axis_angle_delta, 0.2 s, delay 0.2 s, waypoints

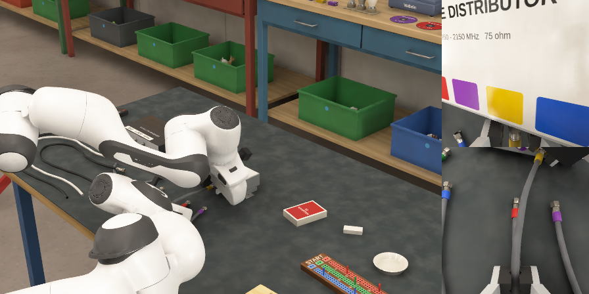R 655 125 36, 69 40 -60, 50 -86 0, 6. L 818 173 39, 11 46 -88, 19 -88 -44, 21. Camera 48 -1336 968, 42 80 -44, 88 -48 -3

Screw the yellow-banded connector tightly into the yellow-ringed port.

right position: 0.0 0.0 0.0; rotation: 0.41 -0.90 0.16 0.2; gripper: 0.4
left position: 0.1 0.2 -0.2; rotation: -0.98 -0.22 0.01 4.1; gripper: 2.2
